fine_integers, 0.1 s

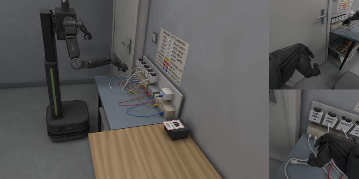R 499 -311 87, 7 42 -90, 99 -13 2, 13, tips 14 21 91, 14 58 92, 6 37 62, -8 34 55, -17 33 50. L 271 317 181, -14 -51 -85, -96 26 0, 11, tips 14 -23 90, 14 -56 91, 5 -36 62, -9 -34 56, -18 -33 50. Base. Camera 4 -1889 843, 32 81 -49, 94 -32 10
49865,-31123,8710,-21219,-18624,-4899,1347,1421,2120,9068,1425,5758,9165,553,3697,6184,-822,3390,5547,-1749,3271,4999,27060,31716,18106,16150,-21143,4628,1064,1406,-2292,9038,1448,-5620,9137,481,-3613,6214,-858,-3390,5582,-1823,-3293,4979,0,0,0

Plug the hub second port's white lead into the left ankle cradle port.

50320,-29519,5070,-18385,-20552,-4467,1356,1426,2108,9068,1427,5758,9162,554,3696,6191,-826,3376,5554,-1723,3273,5013,27091,31696,18101,16146,-21136,4628,1039,1398,-2290,9039,1444,-5593,9134,526,-3593,6167,-860,-3398,5567,-1766,-3252,5011,0,-3,-1
